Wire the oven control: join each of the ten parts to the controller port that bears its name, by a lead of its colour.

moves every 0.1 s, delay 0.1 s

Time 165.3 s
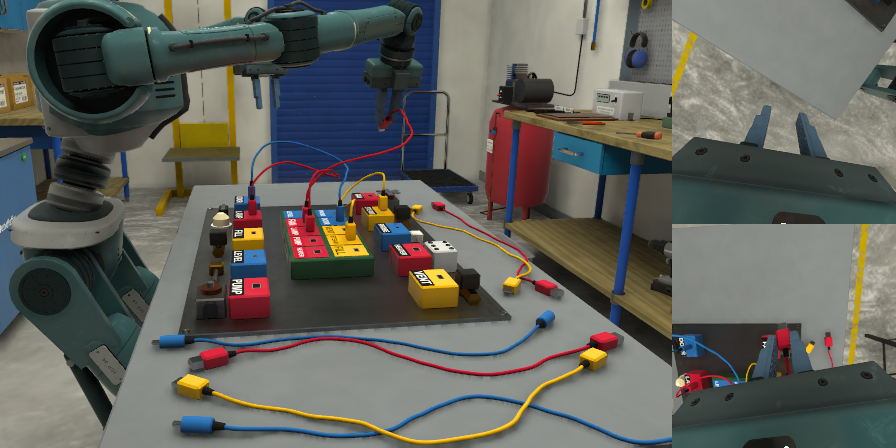C516 R526541579489596524591500541018e484499509 L457540649511597479411500455036e380508674

R487506480491484495500
R489509482491484495500
R491513485492484494500
R493515488492484494500
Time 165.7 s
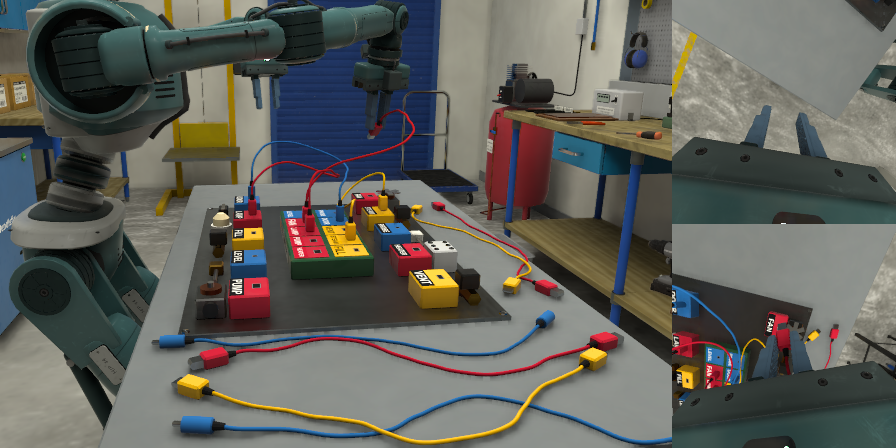C516 R521545571494599509578500562018e486498502 L457540649511597479411500455036e380508674

R494516491492484493500
R496516494493485493500
R497516496494485493500
R498515497494484492500
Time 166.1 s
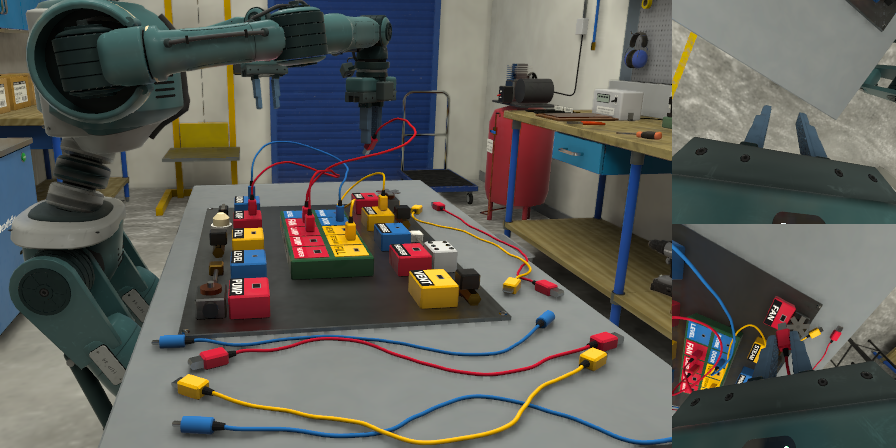C516 R519551568502600498564500577018e486499501 L457540649511597479411500455036e380508674

R498514497495484491500
R499512498495484491500
R499512498496484491500
R500511499497485491500
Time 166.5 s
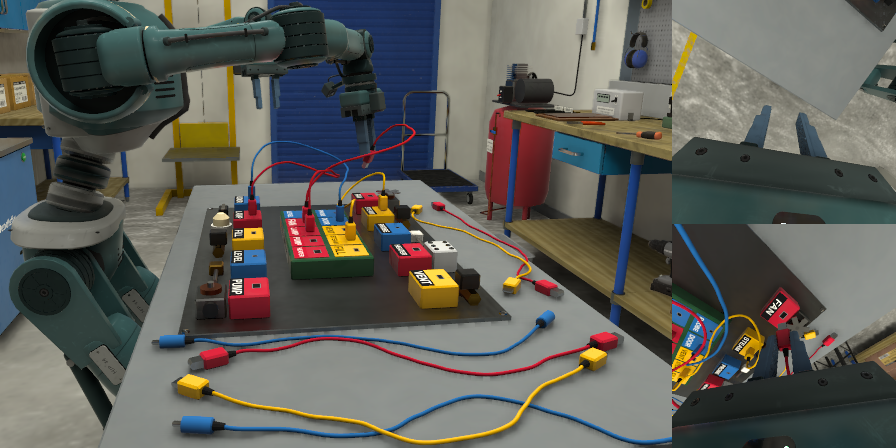C516 R518558566519598492539500592018e486499499 L457540649511597479411500455036e380508674

R500511499497485490500
R500511499497484490500
R500510499498484490500
R500509499499485490500
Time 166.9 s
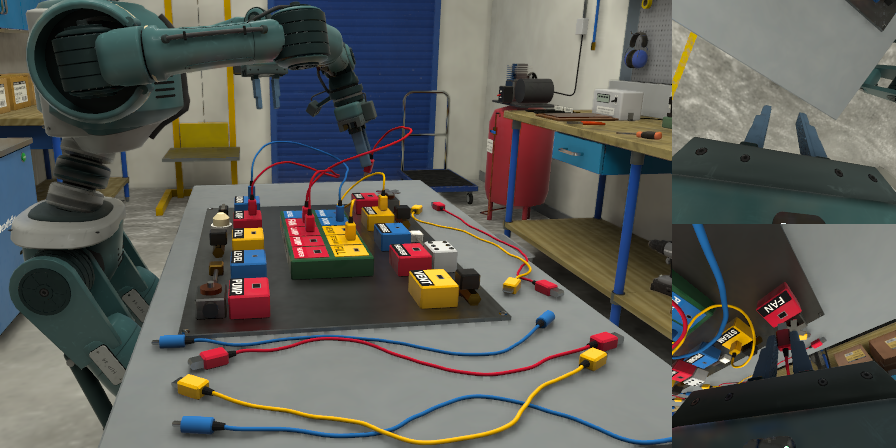C516 R518563566535593494516500599018e487499496 L457540649511597479411500455036e380508674

R500509500499485490500
R500509500500484490500
R500508499501484490500
R500506499501487491500
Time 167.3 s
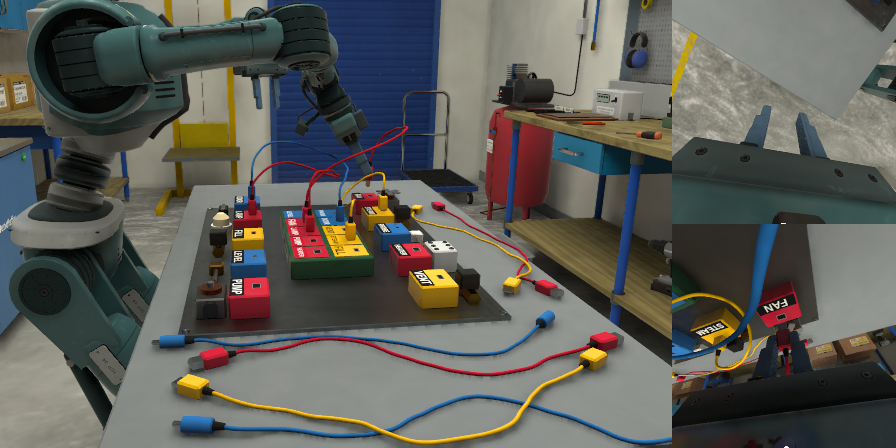C516 R518567566549587504491500600018e488499491 L457540649511597479411500455036e380508674

R500503500500493495500
hold
hold
hold
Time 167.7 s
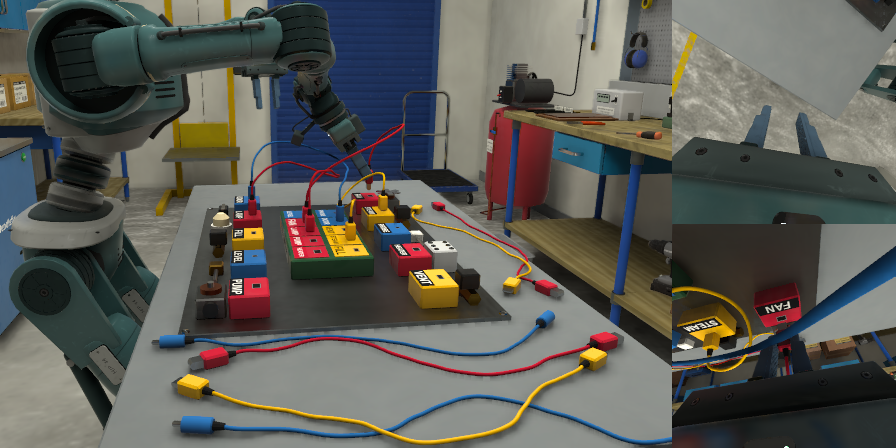C516 R518567566553585508485500599018e488499490 L457540649511597479411500455036e380508674

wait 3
R502504501
R504508501499500500500
R503508500
R501508500499500500500
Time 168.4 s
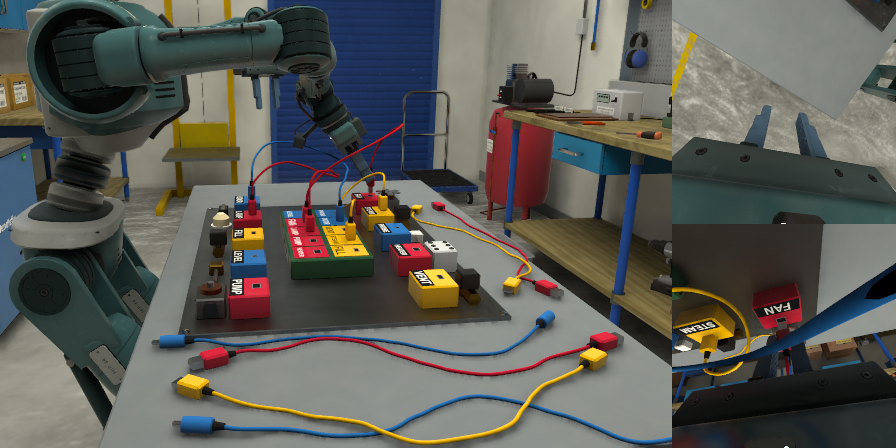C516 R520570566553585507485501599018e488501491 L457540649511597479411500455036e380508674

R500511500
R500513500
R500509500
hold
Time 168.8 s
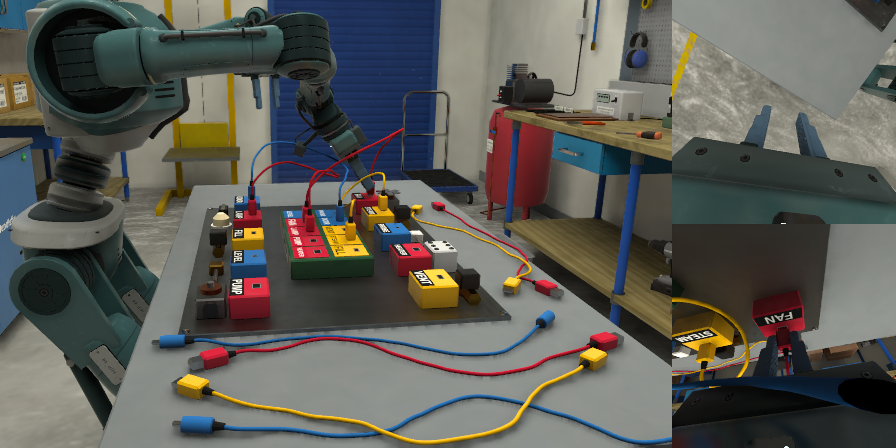C516 R519573566553585506485502599018e488503492 L457540649511597479411500455036e380508674

hold
R501511500
R501517500
R501514500
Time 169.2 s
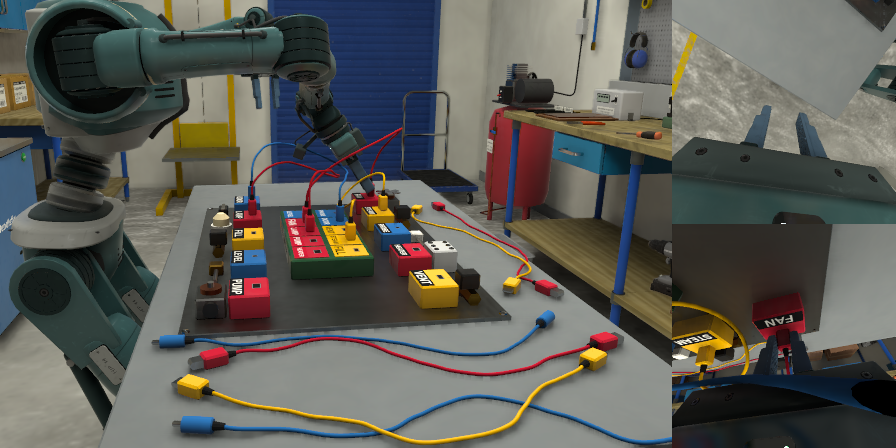C516 R519574566554584506486502599018e488504492 L457539649511597479411500455036e380507674

R501515500
hold
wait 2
R501507500
R501500500
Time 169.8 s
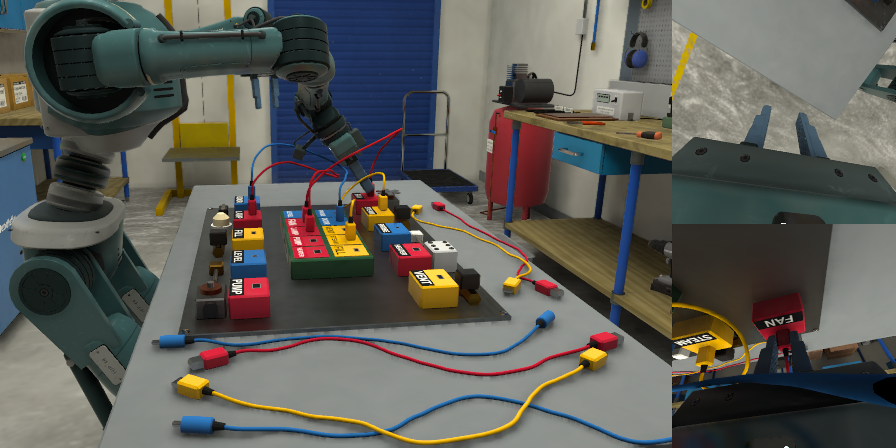C516 R519574566554584506486502599018e488504492 L457540649511597479411500455036e380508674

R501499500
hold
hold
hold
R500499500500500500510
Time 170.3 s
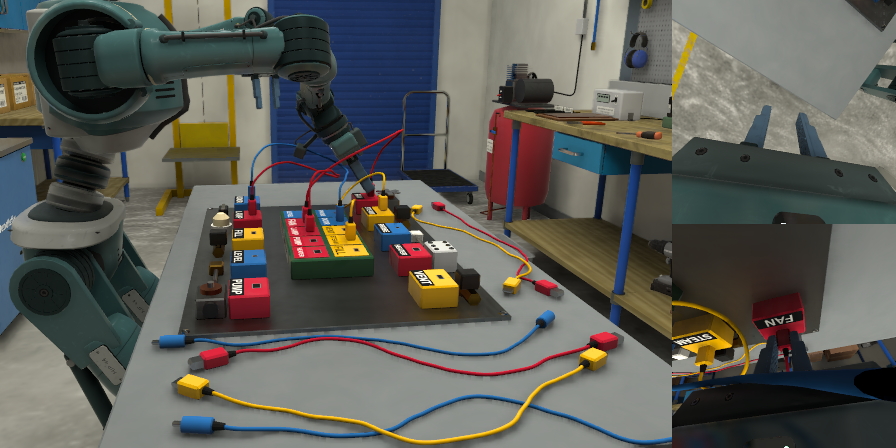C516 R519574566552585506485502599018e488503492 L457540649511597479411500455036e380508674

R500499500500500499507
hold
R500500500500500500500
R500498500
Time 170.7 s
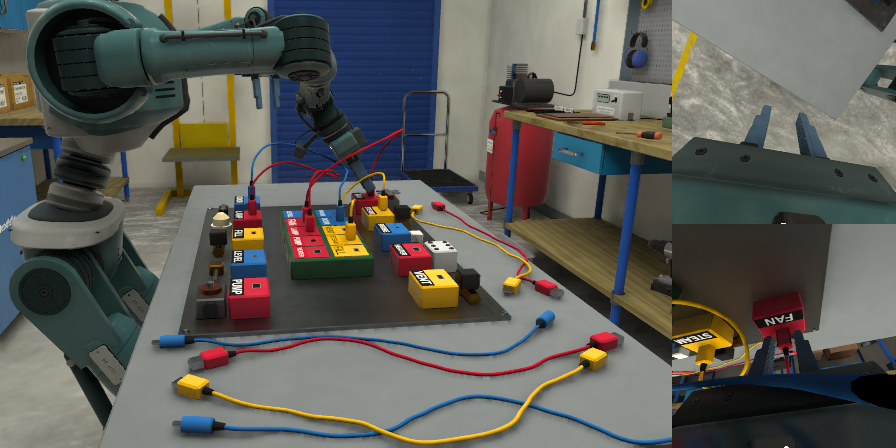C516 R520574566553585506485502599028e488503492 L457540649511597479411500455036e380508674

R500486500
R500473500500500501500
R500463500499501507500
R500458500498503514500
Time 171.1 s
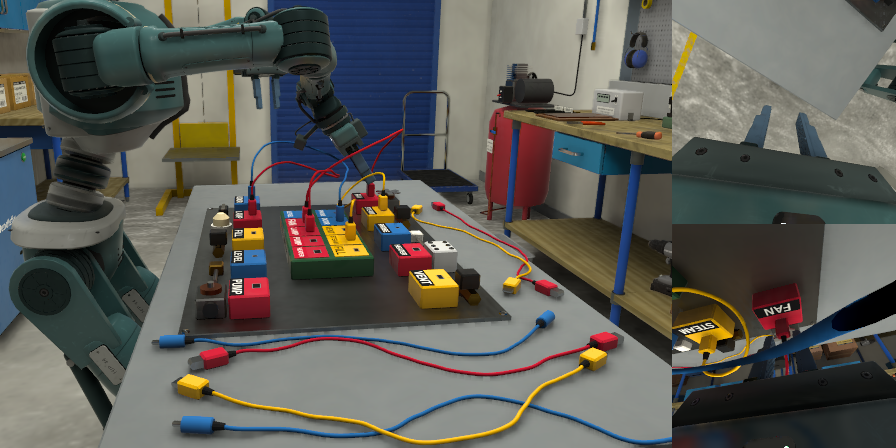C516 R519566566551586506486502599025e487498491 L457540649511597479411500455036e380508674

R500455500498504517500
R499455501499503518500
R499456500499503518500
R500458500499503517511
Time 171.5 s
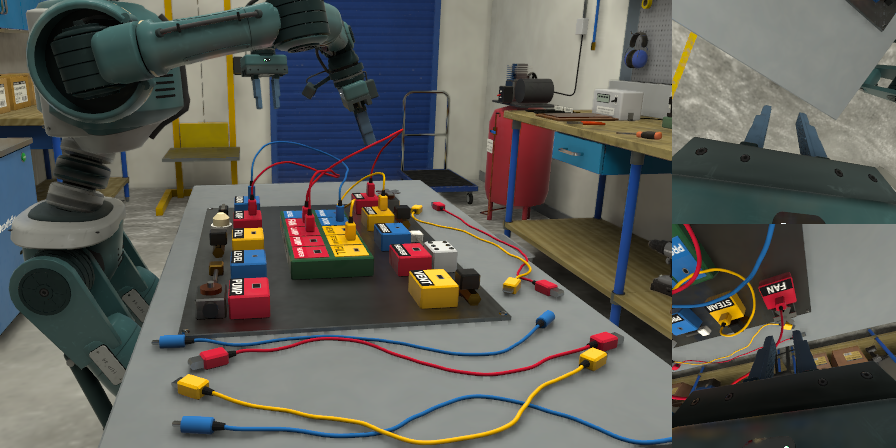C516 R519546566528596502491500600025e486491493 L457540649511597479411500455036e380508674

R500465500499503517500
R500472500499503516500
R500485500499502510500
R500495500
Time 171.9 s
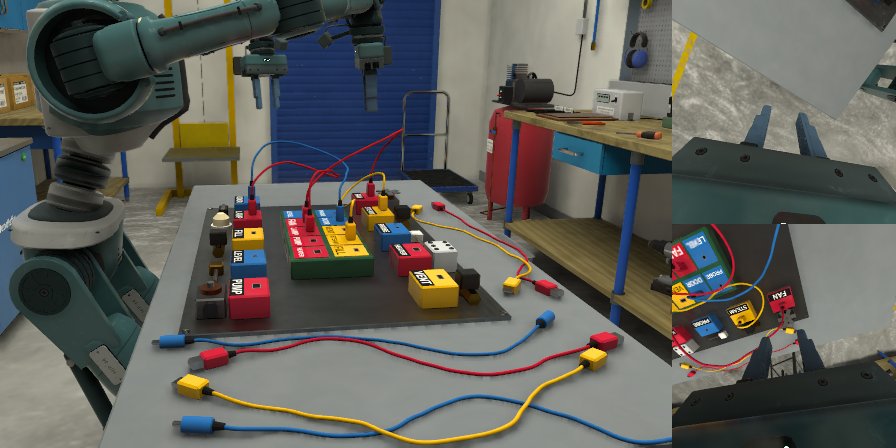C516 R519531566504600500495500600036e484488500 L457540649511597479411500455036e380508674

hold
hold
hold
hold
hold
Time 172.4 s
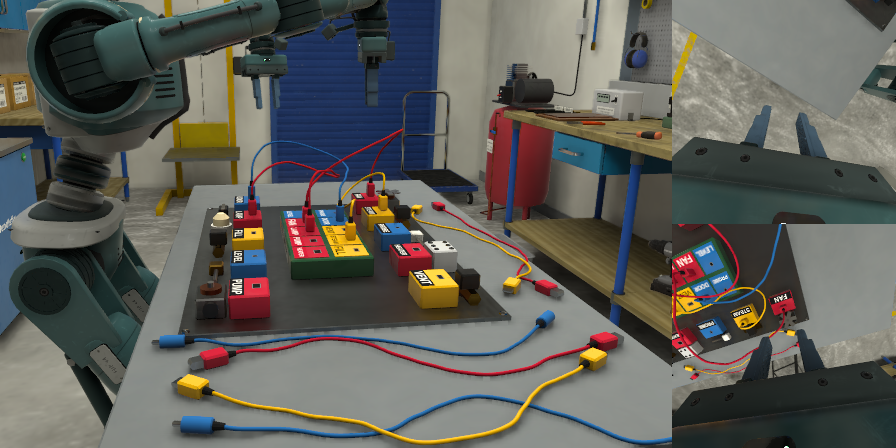C516 R519531566503600500495500600036e484488501 L457540649511597479411500455036e380508674

B500497500
B500494500
B500490500
B500487500
B500485500
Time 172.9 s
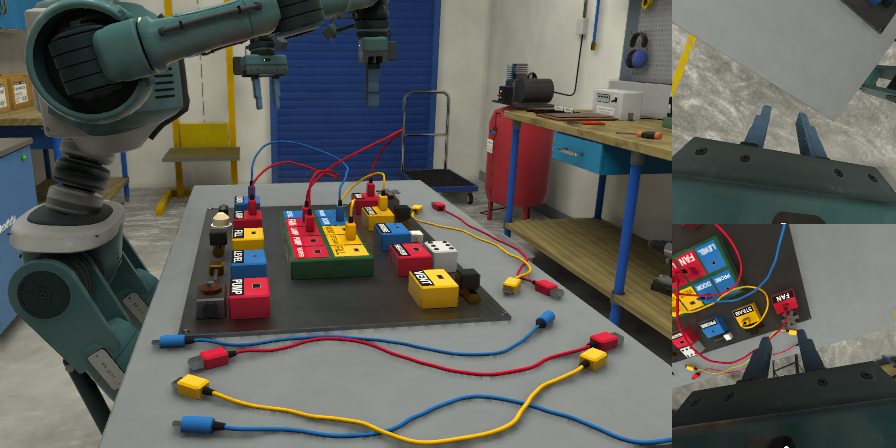C516 R520531564503600500496500600036e484488498 L457540647511597479411500455036e381508672

B500482500
B500479500
B500477500
B500474500
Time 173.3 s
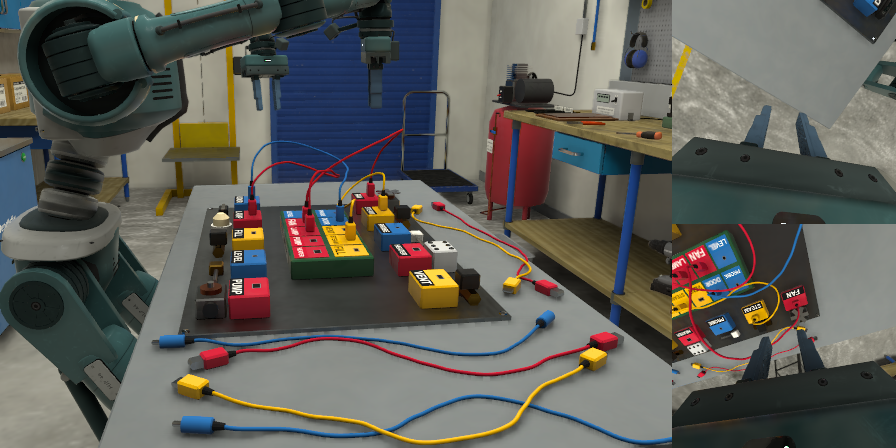C516 R521531555503600500496500600036e486488488 L459540638511597479411500455036e382508661

B500472500
B500470500
B500468500
B500466500
